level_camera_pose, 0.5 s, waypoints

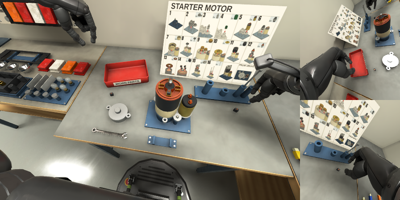R 343 335 232, 0 100 0, 49 0 87, 12, tips 15 28 124, 15 66 126, 7 44 74, -10 40 66, -21 39 60. L -203 204 362, 0 100 0, -91 0 -41, 7, tips 15 -31 125, 15 -62 126, 6 -44 74, -10 -40 66, -21 -39 60. Base. Camera 1268, -2 84 55, 100 3 0
R586584308500600500549500587012t500500500i500500500m500500500r500500500l500500500 L449551340500600500409500459007t500500500i500500500m500500500r500500500l500500500 B500500500

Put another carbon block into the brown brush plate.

R586602308500600500570500572012r499500500 L449551340500600500409500459008
